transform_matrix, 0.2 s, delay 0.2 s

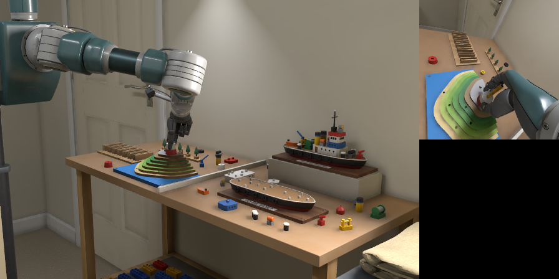R 475 -123 903, -13 15 -98, 74 67 0, 24, tips 15 25 125, 25 63 126, 6 65 125, -10 43 56, -22 42 51. Base. Camera -616 -1377 1279, 70 69 -21, 70 -71 0
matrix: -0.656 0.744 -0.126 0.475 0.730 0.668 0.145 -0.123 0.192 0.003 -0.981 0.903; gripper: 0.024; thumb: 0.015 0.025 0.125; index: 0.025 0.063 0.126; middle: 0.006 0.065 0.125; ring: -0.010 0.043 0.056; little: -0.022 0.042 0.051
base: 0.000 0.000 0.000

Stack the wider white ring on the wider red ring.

matrix: -0.655 0.744 -0.129 0.475 0.730 0.668 0.144 -0.122 0.194 0.000 -0.981 0.901; gripper: 0.026; thumb: 0.015 0.023 0.124; index: 0.025 0.064 0.126; middle: 0.006 0.067 0.125
